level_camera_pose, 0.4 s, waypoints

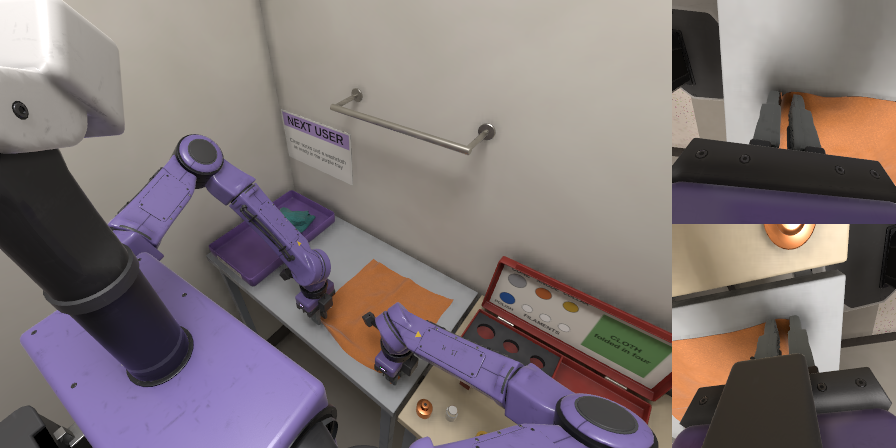R 81 824 361, 1 100 0, -67 0 -75, 15. L -103 823 525, -1 100 1, 67 0 74, 14. Base. Camera 1638, -5 68 73, 100 7 0
R520706340501600500433500425015 L474706381499600501567500574014 B500500500

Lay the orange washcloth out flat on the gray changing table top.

R517707337500600500433500425043 L471706378499600501567500574043
